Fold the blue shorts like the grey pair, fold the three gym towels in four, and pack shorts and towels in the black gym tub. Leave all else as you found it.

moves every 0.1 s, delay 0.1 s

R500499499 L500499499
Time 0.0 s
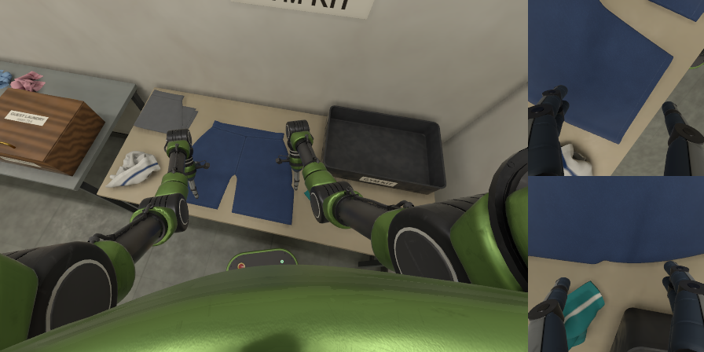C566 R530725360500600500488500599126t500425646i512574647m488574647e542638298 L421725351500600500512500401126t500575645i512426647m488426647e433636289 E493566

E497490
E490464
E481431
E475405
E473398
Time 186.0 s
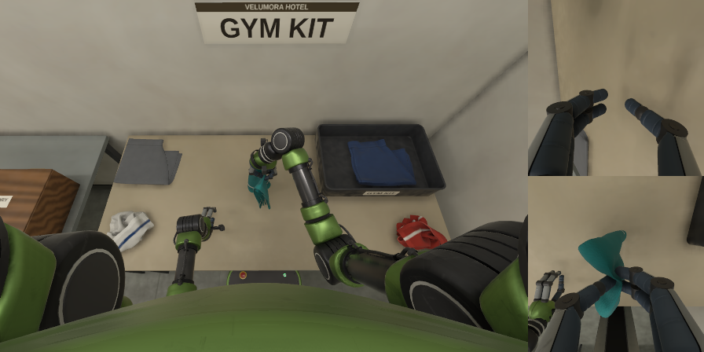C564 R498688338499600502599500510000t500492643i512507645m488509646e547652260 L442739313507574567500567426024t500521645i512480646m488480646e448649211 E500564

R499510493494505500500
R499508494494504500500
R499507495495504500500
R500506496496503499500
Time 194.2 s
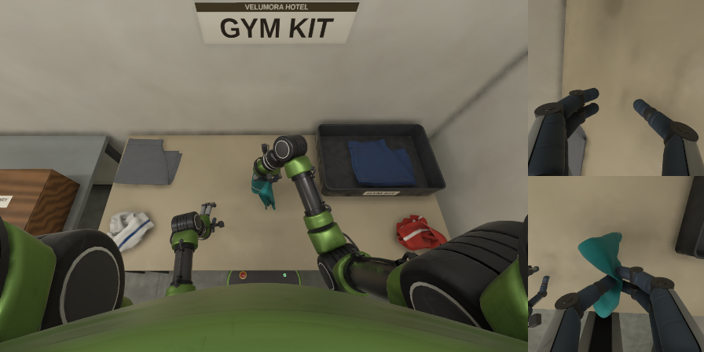C564 R503689335505599512597493523000t500492643i512508645m488509646e549653255 L444732314510573568513567427048t500533645i512468647m488469646e449649210 E500564

R506488504510482496500 L508485501502493487500
R506489504510482496500 L509485501502493487500
R505489505511482496500 L510484501502493486500
R504489505511482496500 L510484502502494486500
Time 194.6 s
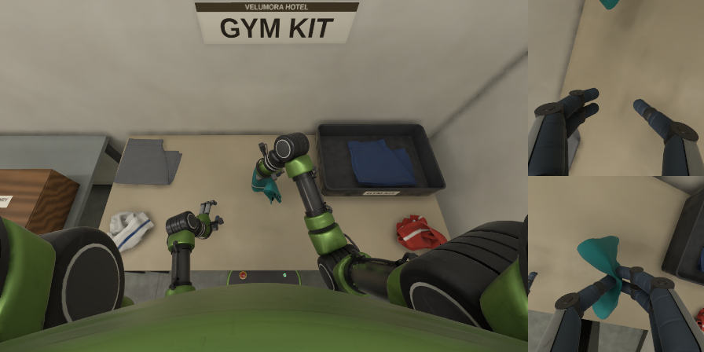C564 R505685337505597525590484541000t500492643i512508645m488508646e549653254 L447727315515569570529565430048t500533645i512468647m488469646e451648209 E500564

R503489505511482496500 L510485501502495486500
R502490505511482496500 L510485501502495486500
R502490505510483496500 L510486501502495487500
R502490505511484496500 L510487501501496487500
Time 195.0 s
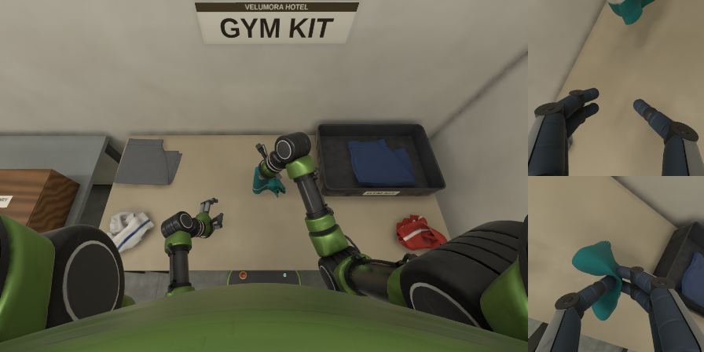C564 R506682339503593537580476555000t500492643i512508645m488508646e550654253 L450723315521565573542561433048t500533645i512468647m488469646e454648208 E500564

R502490506510486496500 L511489500500497488500
R502490506511487496500 L511490499500498488500
R502490506510488496500 L511491499499499488500
R503491505510488495500 L511492499499499488500
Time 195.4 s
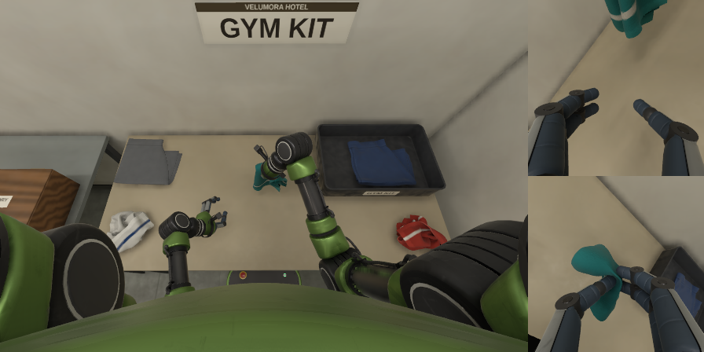C564 R506678342499587550567463565000t500493643i512509646m488508645e550654252 L454718316528561574555553436048t500533645i512468647m488469646e455648208 E500564

R504491505510488494500 L511493500498500488500
R504491505511488493500 L511493501498500488500
R505492505511489492500 L510493502497500488500
R506492504510489491500 L510494502496500488500
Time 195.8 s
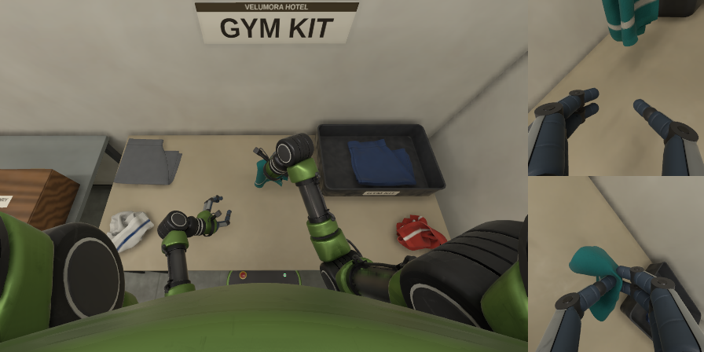C564 R507675345497580560555451568000t500493643i512509646m488508645e551654250 L458716316536558573562544435048t500533645i512468647m488469646e456648210 E500564

R507492504510489491500 L510494502496501487500
R507492503510489490500 L510494502496502487500
R507493503509489489500 L510494502496502487500
R508493502509489488500 L509494502495502487500
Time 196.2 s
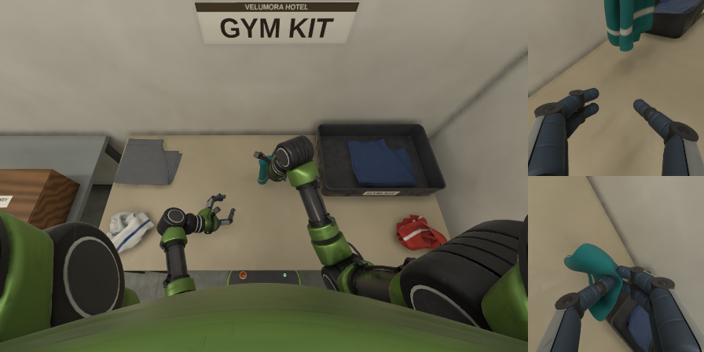C564 R510672347497573569540438568000t500493643i512509646m488508645e552654248 L462714317545555570567531432048t500533645i512468647m488469646e455650214 E500564

R508494502508489488500 L508494502495503488500
R508495501508490488500 L508494501495503488500
R508495501507491488500 L507494501496503489500
R507496500506492489500t500526484 L507494500496503490500
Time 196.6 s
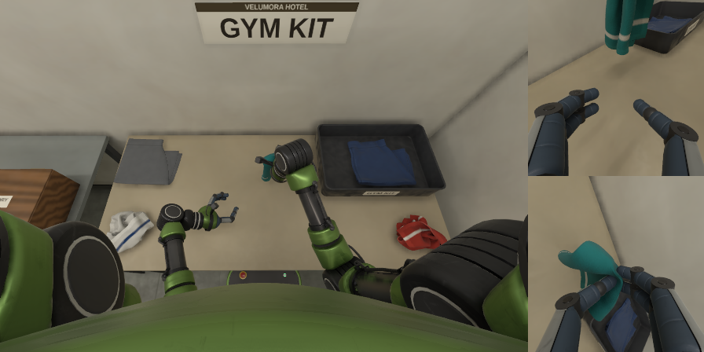C564 R512671348498566575522427565000t500493643i512509646m488508645e552654247 L465712318555552565568517429048t500533645i512468647m488469646e454651218 E500564

R507496500505493490500 L506494500496503491500
R506497499504494491500 L505495500496503493500
R505497499503494492500 L504495500497503494500
R505498499503495493500 L503496500498503494500
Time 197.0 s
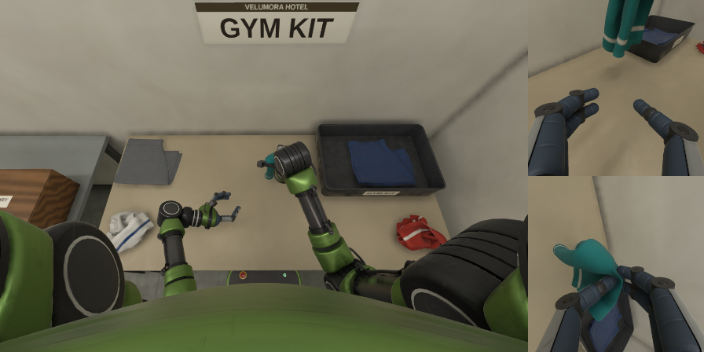C564 R514669348499562578508422562000t500493643i512509646m488508646e553654245 L467710318562549561567506426048t500533645i512468647m488469646e452652222 E500564

R504498499502496494500 L503496499498503495500
R503498499502497496500 L502497499498502496500
hold
hold
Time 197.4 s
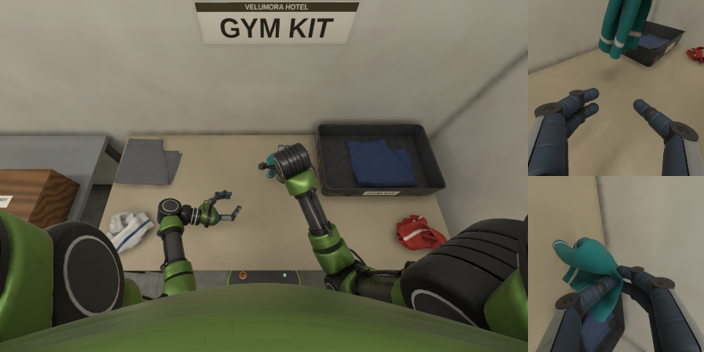C564 R516669349499560580500420560000t500493643i512509646m488508646e553654244 L468709318567547557565500424048t500533645i512468647m488469646e451653225 E500564

R501499499500500499500
hold
hold
hold
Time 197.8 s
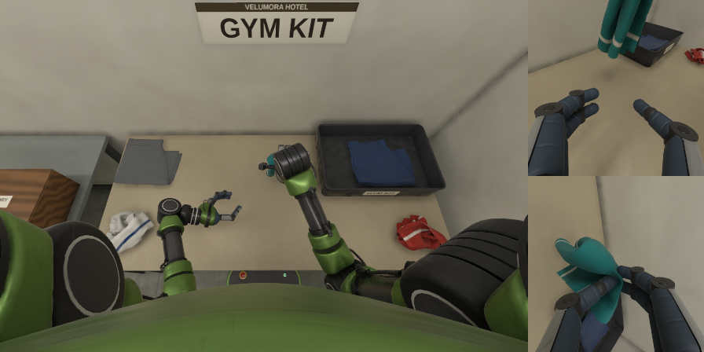C564 R516669349499560580499420560000t500493643i512509646m488508646e553654244 L468709318567547557565500424048t500533645i512468647m488469646e451653225 E500564

hold
hold
hold
hold
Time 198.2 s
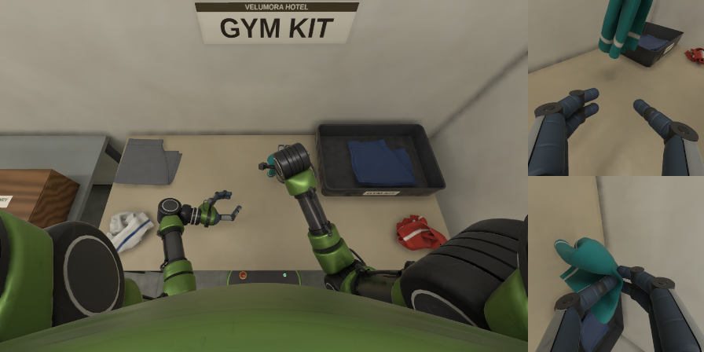C564 R516669349500560580499420560000t500493643i512509646m488508646e553654244 L468709318567547557565500424048t500533645i512468647m488469646e451653225 E500564

hold
hold
hold
hold
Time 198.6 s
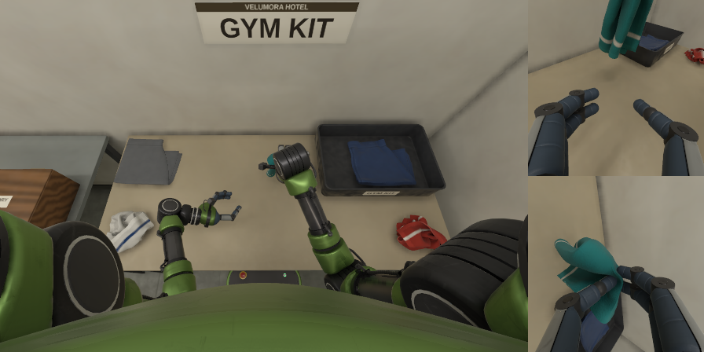C564 R516669349500560580499420560000t500493643i512509646m488508646e553654244 L468709318567547557565500424048t500533645i512468647m488469646e451653225 E500564

hold
hold
hold
hold
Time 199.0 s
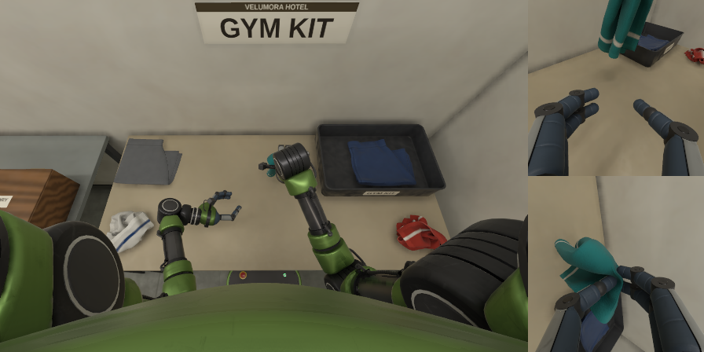C564 R516669349500560580499420560000t500493643i512509646m488508646e553654244 L468709318567547557565500424048t500533645i512468647m488469646e451653225 E500564

hold
hold
hold
hold
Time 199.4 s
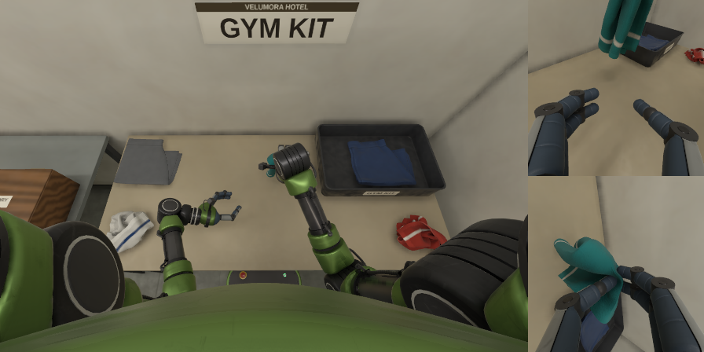C564 R516669349500560580499420560000t500493643i512509646m488508646e553654244 L468709318567547557565500424048t500533645i512468647m488469646e451653225 E500564

hold
hold
hold
hold
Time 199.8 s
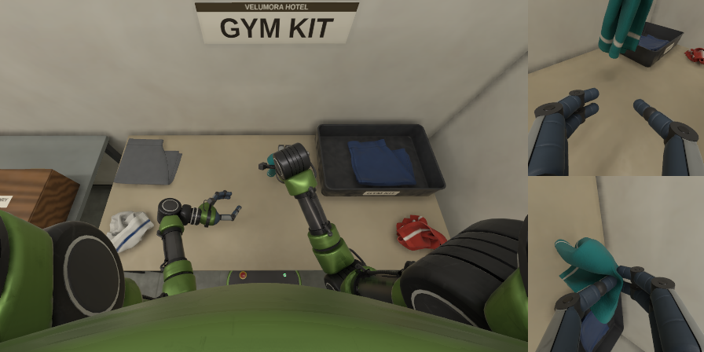C564 R516669349500560580499420560000t500493643i512509646m488508646e553654244 L468709318567547557565500424048t500533645i512468647m488469646e451653225 E500564

hold
L501499499t500499500i500501500
L503499501t500497500i500503500m500502500
L506498505501500500500t500487497i500510498m500510498
L510498509501500499500t500496499i500503499m500503499
L514497513501501499500t500486497i500511498m500511498
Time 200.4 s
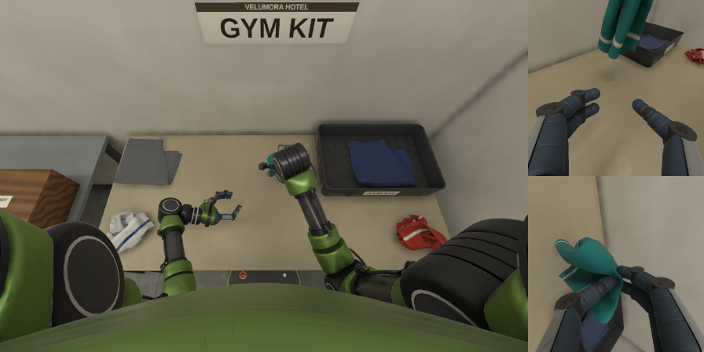C564 R516669349500560580499420560000t500493643i512509646m488508646e553654244 L469709319567547557565500424041t500529645i512471646m488471646e451653225 E500564

L518497517501501498500t500505501i500497501m500497501
L522497520502501498500i500496501
L523497522502501498500t500509502
L524497522502501498500t500504501m500497501
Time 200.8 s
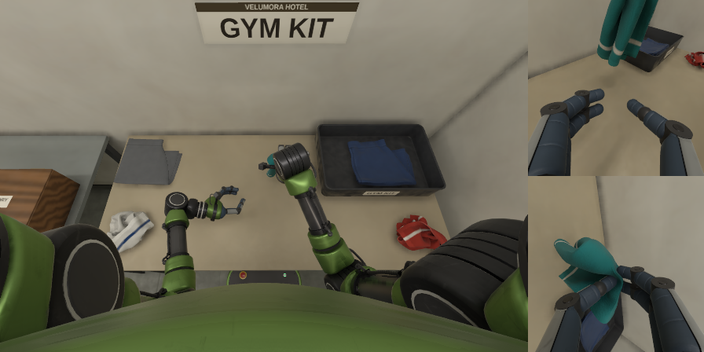C564 R516669349500560580499420560000t500493643i512509646m488508646e553654244 L474708325569545557564500423035t500526644i512474646m488474646e448653229 E500564

L524497521502501498500
L524498521502501497500
L524499520
L524499520502501498500
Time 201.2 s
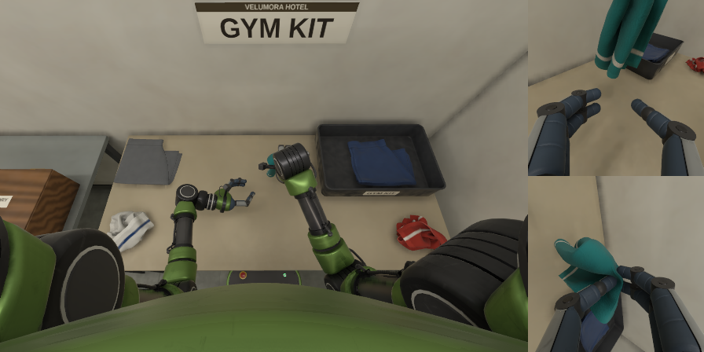C564 R516669349500560580499420560000t500493643i512509646m488508646e553654244 L483707333570542558563500423042t500530645i512471646m488471647e445654234 E500564

L524499520502501498500
L524499520502501498500
L523500520
L523501519501500499500
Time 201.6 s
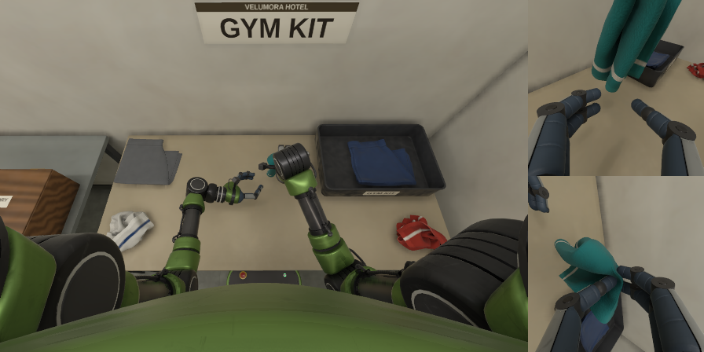C564 R516669349500560580499420560000t500493643i512509646m488508646e553654244 L491707340572539558562500422042t500530645i512471646m488471647e444654241 E500564

L524505518
L524508517
L522511516
L518511513
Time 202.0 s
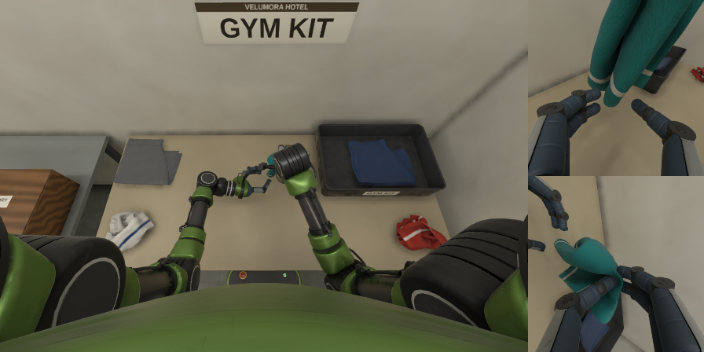C564 R516669348500560580499420560000t500493643i512509646m488508646e553654244 L499709347572538558562500422042t500530645i512471646m488471647e444654249 E500564

L514509510
L510506506
L506504503
hold
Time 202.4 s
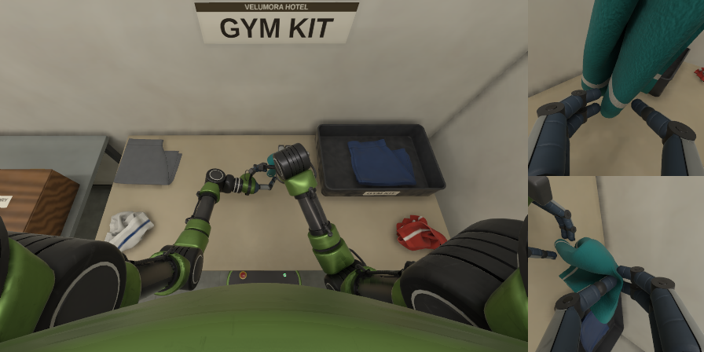C564 R516669348500560580499420560000t500493643i512509646m488508646e553654244 L504712351572538558562500422042t500530645i512471646m488471647e445653255 E500564

hold
hold
hold
L500499499
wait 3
L501500500
L503501501
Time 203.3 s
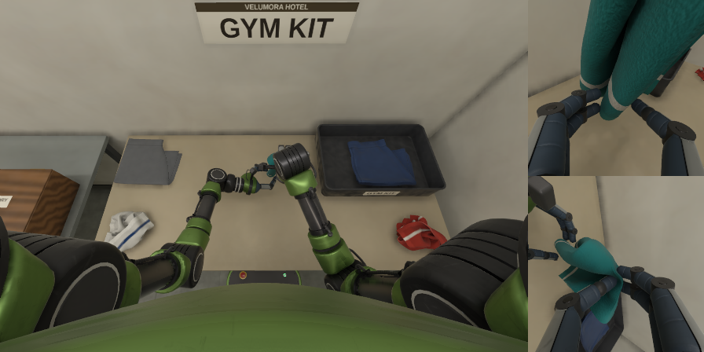C564 R516669348500560580499420560000t500493643i512509646m488508646e553654244 L505713352572538558562500422042t500530645i512471646m488471647e446653256 E500564

L504501502
L504502502
L503501501
hold
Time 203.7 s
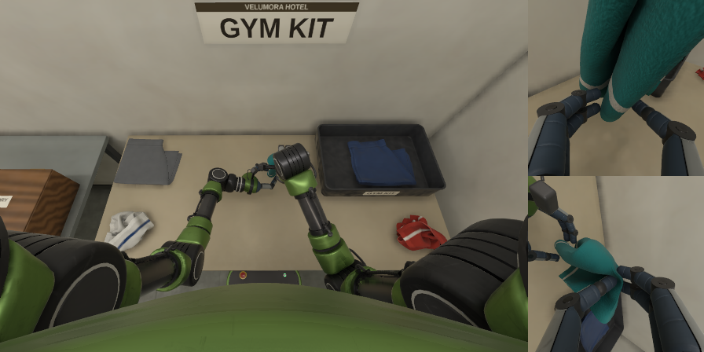C564 R516669348500560580499420560000t500493643i512509646m488508646e553654244 L506713352572538558562500422042t500530645i512471646m488471647e446653257 E500564

hold
hold
hold
hold
hold
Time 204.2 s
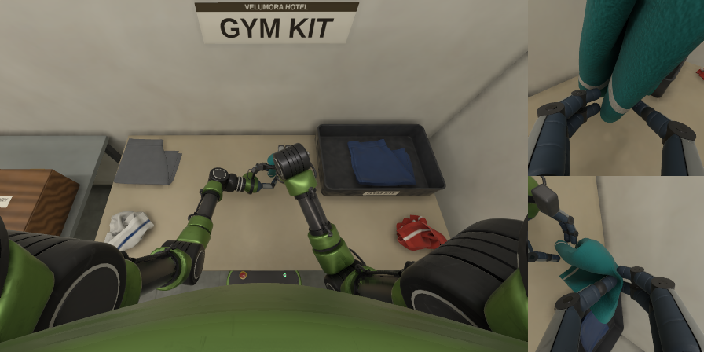C564 R516669348500560580499420560000t500493643i512509646m488508646e553654244 L507714353572538558562500422042t500530645i512471646m488471647e446653258 E500564

hold
Lt500495500i500504500m500505500
hold
Li500504500m500505500
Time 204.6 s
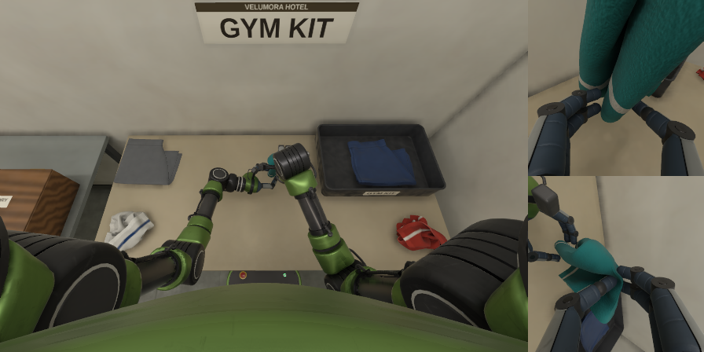C564 R516669348500560580499420560000t500493643i512509646m488508646e553654244 L507714353572538558562500422038t500528645i512473646m488473647e446653258 E500564

Lt500495500i500504500m500505500
Li500504500m500505500
Lt500496500i500504500m500505500
Lt500496500i500504500m500505500
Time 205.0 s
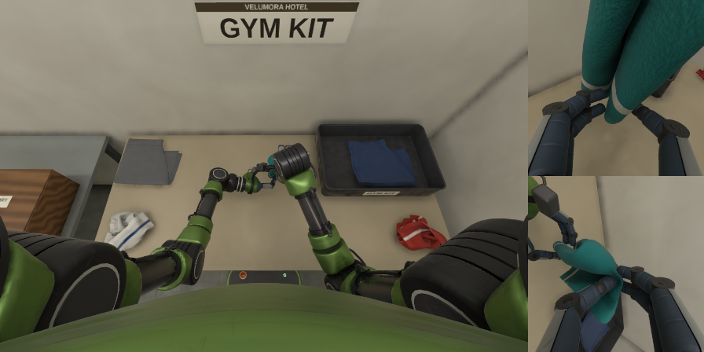C564 R516669348500560580499420560000t500493643i512509646m488508646e553654244 L507714353572538558562500422027t500523645i512477646m488479647e446653258 E500564

Lt500496500i500504500m500505500
Lt500496500i500504500m500505500
Lt500496500i500504500m500505500
Lt500496500i500504500m500505500
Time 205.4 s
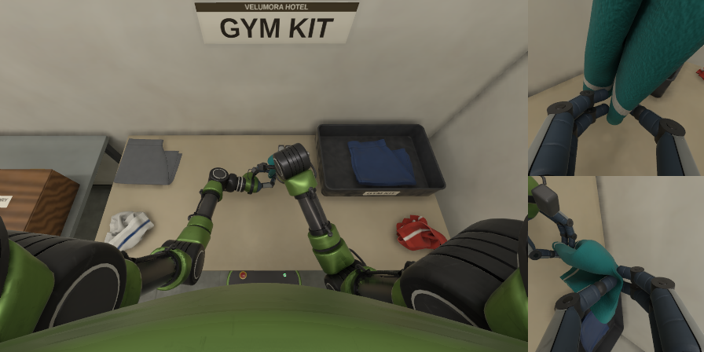C564 R516669348500560580499420560000t500493643i512509646m488508646e553654244 L507714353572538558562500422018t500518645i512482646m488484647e446653258 E500564

Lt500496500i500504500m500505500
Lt500496500i500504500m500505500
Lt500496500i500504500m500505500
Lt500496500i500504500m500506500
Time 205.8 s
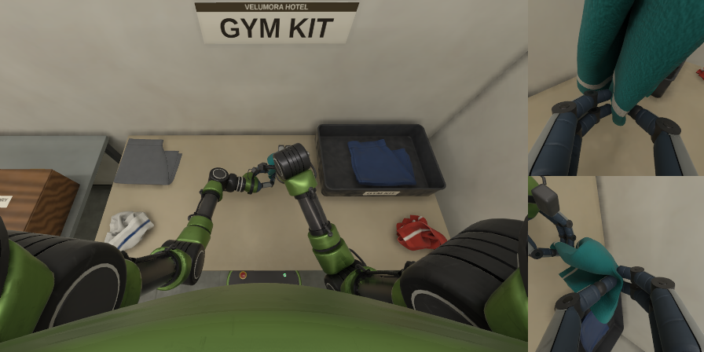C564 R516669348500560580499420560000t500493643i512509646m488508646e553654244 L507714353572538558562500422008t500513645i512486646m488490647e446653258 E500564

Lt500495500i500504500m500506499
Lt500495500i500505500m500506499
Lt500494500i500505500m500507499
Lt500499499i500506500
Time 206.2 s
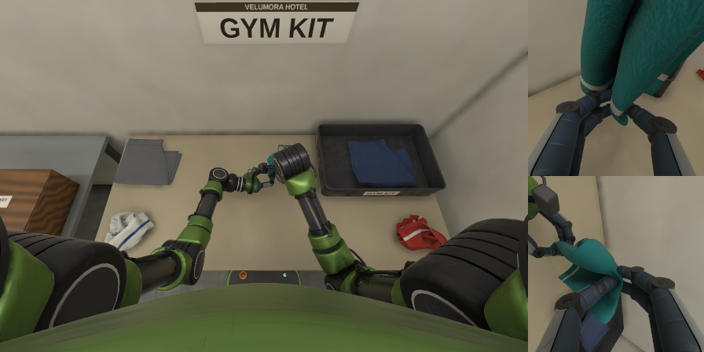C564 R516669348500560580499420560000t500493643i512509646m488508646e553654244 L507714353572538558562500422004t500511646i512489647m488492648e446653258 E500564

Li500507499m500504498
Li500508499m500503498
Li500508499
Li500505499m500503499
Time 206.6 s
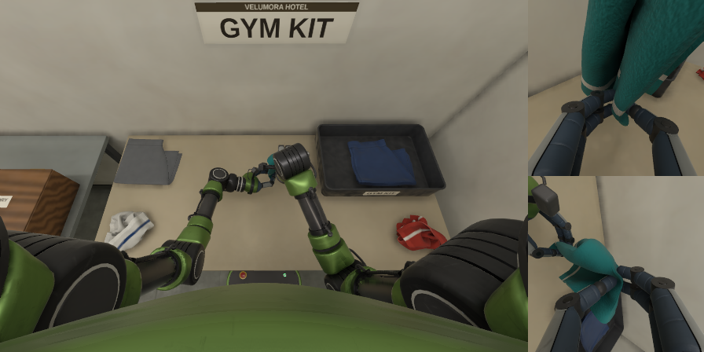C564 R516669348500560580499420560000t500493643i512509646m488508646e553654244 L507714353572538558562500422003t500514646i512493648m488493648e446653258 E500564

Lt500487494i500509495m500511495
Lt500475487i500518490m500520490
Lt500466479i500526484m500527484
hold
Li500525485
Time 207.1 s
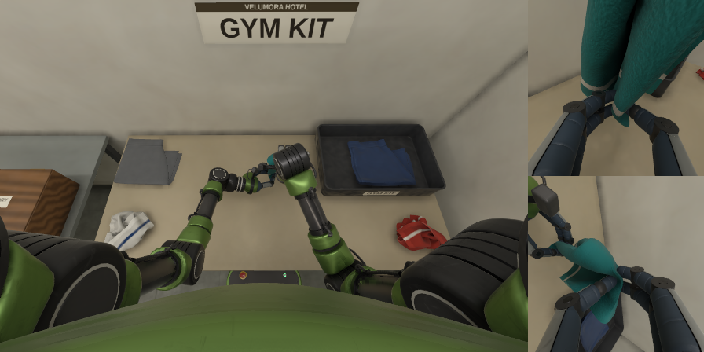C564 R516669348500560580499420560000t500493643i512509646m488508646e553654244 L507714353572538558562500422001t500513646i512495647m488494647e446653258 E500564

hold
hold
hold
hold
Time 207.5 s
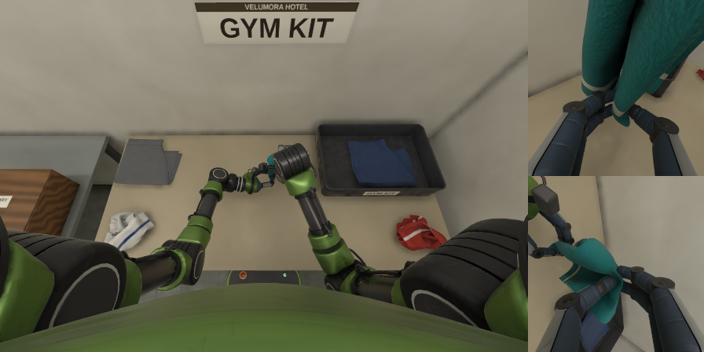C564 R516669348500560580499420560000t500493643i512509646m488508646e553654244 L507714353572538558563500422001t500512646i512495647m488495647e446653258 E500564

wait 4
R501498498501499500500 L499497498502501501500
R502497498 L497495497504501503500
R504496498502499500500 L494492495506501505500
R505494498502499500500 L493490494508501507500
R507492498503499501500 L492487492510502509500
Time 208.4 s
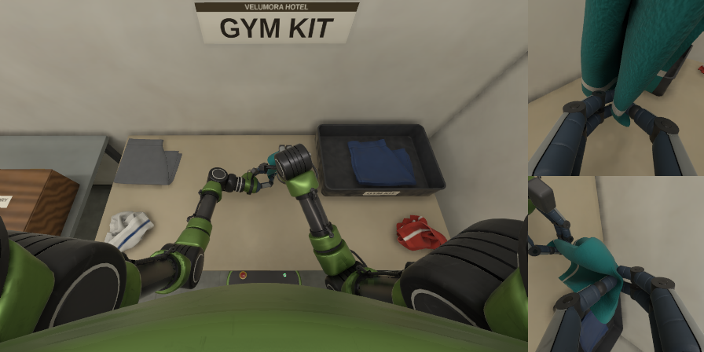C564 R516668348499559580499419559000t500493643i512509646m488508646e554654243 L505712352571538559562506421001t500512645i512495647m488495647e446653255 E500564

R509490498504499501500 L491484491512502511500
R511489499504498501500 L491481490514502512500
R513487499504498501500 L492479490515502513500
R514486499504498501500 L494477490515502514500
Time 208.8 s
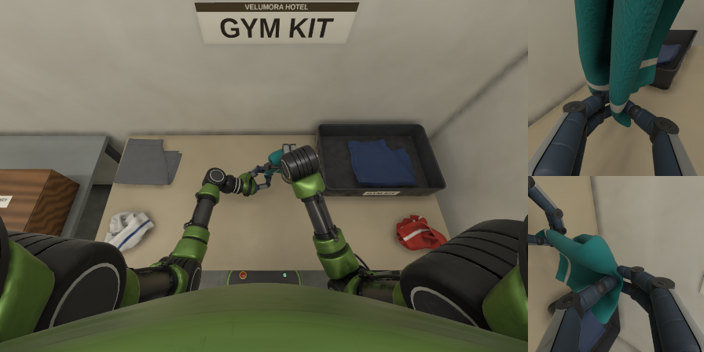C564 R519665348497557582499418557000t500493643i512509646m488508646e555654241 L502708350568538562558522422000t500512645i512495647m488495647e445654247 E500564

R515486498504498501500 L496476490515502514500
R515486498505498501500 L497474491515502515500t500469481
R516485499 L499474491515502515500
R518484499505499500500 L502473491514500516500
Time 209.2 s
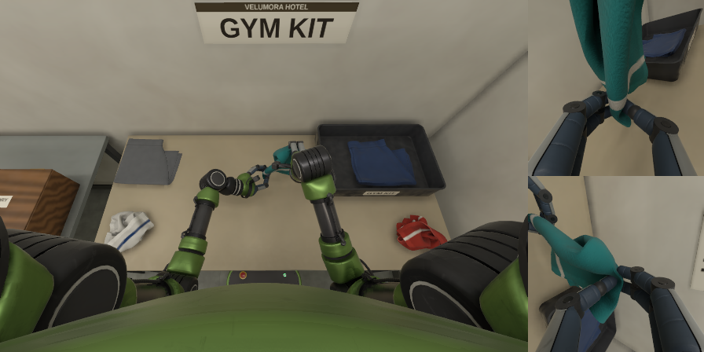C564 R525660348494552585500415552000t500493643i512509646m488508646e556654238 L501698346563538568549548427000t500511645i512496646m488495647e444654238 E500564

R519484500505499500500 L505472491513499517500
R521484500505498501500 L508470490512498517500
R522483500504498501500 L510468490512498517500
R523482500504498501500 L512467491512497517500
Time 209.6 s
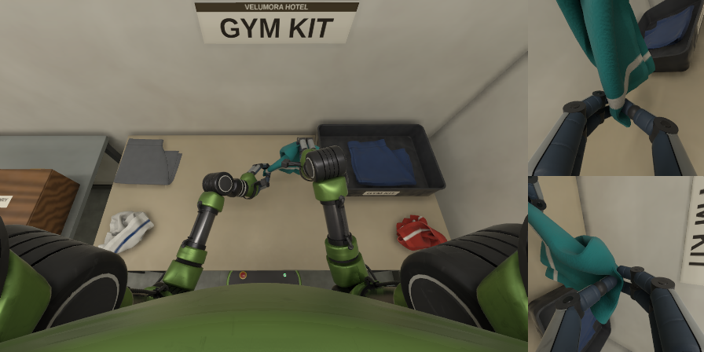C564 R531655349492548588500412548000t500493643i512509646m488508646e556654236 L502689344554539574538567437000t500511645i512496646m488495646e441654231 E500564

R523481500504499500500 L513466492512497517500
R523481501504499500500 L513464493512497517500
R521479501505499500500 L512463493512498518500
R520478501505498501500 L511462493511498518500
